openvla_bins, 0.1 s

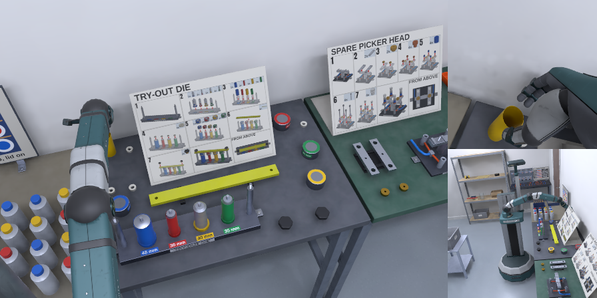R -383 -56 1420, -16 63 76, 4 -77 64, 49, tips 15 15 125, 21 79 126, 4 79 125. Base. Camera 1166, -1 -63 -77

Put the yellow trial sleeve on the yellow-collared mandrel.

128 131 132 128 128 128 131 128 128 128 128 128 128 128 128 128 128 128 128
